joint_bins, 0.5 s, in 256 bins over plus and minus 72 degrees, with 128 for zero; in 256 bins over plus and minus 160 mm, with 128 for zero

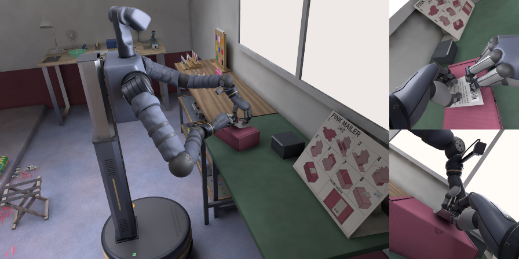R joints 25 44 -70 118 -59 -48 99, 509 -70 889, 77 29 -57, 54 20 82, 0, tips 15 44 124, 24 55 124, 6 57 124, -10 43 56, -22 42 51. L joints 58 16 -62 85 57 -66 9, 565 -50 883, -7 -5 -100, -64 77 1, 24, tips 15 -28 125, 21 -66 125, 4 -66 125, -12 -67 122, -28 -69 109. Torso joints 683. Base. Camera 55 -1359 1601, 18 86 -47, 97 -23 -6

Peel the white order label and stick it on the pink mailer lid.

127 128 128 127 126 128 130 0 128 128 128 128 128 128 128 128 128 128 128 128 128 128 128 127 127 127 126 127 129 128 63 128 128 128 128 128 128 128 128 128 128 128 128 128 128 128 128 128 128 128
